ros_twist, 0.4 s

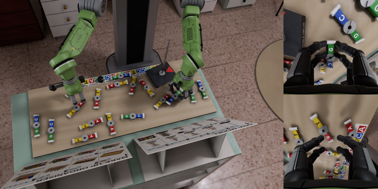R 492 -440 78, -1 5 -100, -99 -12 0, 33, tips 19 -25 146, 18 24 147, -18 24 147, -18 -24 147. L 566 31 42, -2 -3 -100, 86 52 -3, 18, tips 18 18 146, 18 -17 146, -18 -17 146, -18 17 146. Base. Camera 1078 -366 1063, -46 19 -87, 27 96 6

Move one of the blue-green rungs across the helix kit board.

right_twist: {linear: {x: 0.000, y: 0.000, z: 0.000}, angular: {x: 0.00, y: 0.00, z: 0.00}}
right_gripper: {position: 0.033}
right_thumb: {thumb_x: 0.000, thumb_y: 0.000, thumb_z: 0.000}
right_index: {index_x: 0.000, index_y: 0.000, index_z: 0.000}
right_middle: {middle_x: 0.000, middle_y: 0.000, middle_z: 0.000}
right_ring: {ring_x: 0.000, ring_y: 0.000, ring_z: 0.000}
left_twist: {linear: {x: -0.001, y: 0.001, z: -0.026}, angular: {x: 0.00, y: 0.00, z: 0.00}}
left_gripper: {position: 0.004}
left_thumb: {thumb_x: -0.001, thumb_y: 0.025, thumb_z: 0.011}
left_index: {index_x: 0.000, index_y: -0.038, index_z: 0.019}
left_middle: {middle_x: 0.000, middle_y: -0.038, middle_z: 0.018}
left_ring: {ring_x: 0.000, ring_y: 0.039, ring_z: 0.018}
cmd_vel: {linear: {x: 0.000, y: 0.000}, angular: {z: 0.000}}
